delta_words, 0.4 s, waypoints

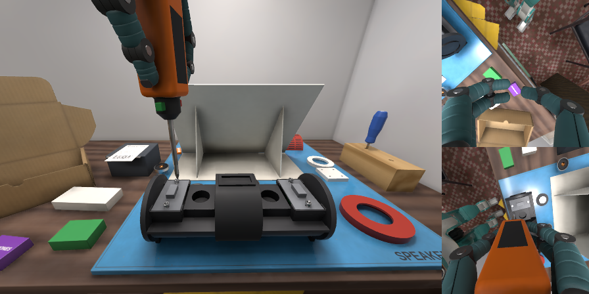R -64 -12 189, 1 100 -2, 19 1 98, 35, tips 0 -29 145, 12 24 146, -12 24 146. L -286 77 91, 0 100 1, -66 1 -75, 15, tips 0 17 129, 12 -15 131, -12 -15 131. Base. Head -9 23. Camera 1074, 0 39 92, 100 0 0

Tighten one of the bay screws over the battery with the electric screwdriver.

R left 20 down 23 near 8 ccw 3 close 15t500532487i500475490m500474490 L right 0 open 1t500500500i500500500m500500500 B500500500
